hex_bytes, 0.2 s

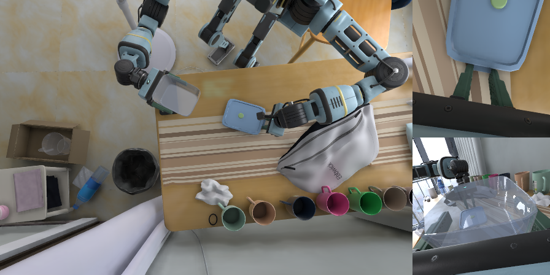R -101 968 278, 89 -5 -45, -45 0 -89, 103. L 241 1095 208, -22 97 6, 30 0 95, 27. Camera 1861, 0 99 14, 100 0 0

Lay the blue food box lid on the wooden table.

80080080080080080026A80A7FF7E4800800800FF6
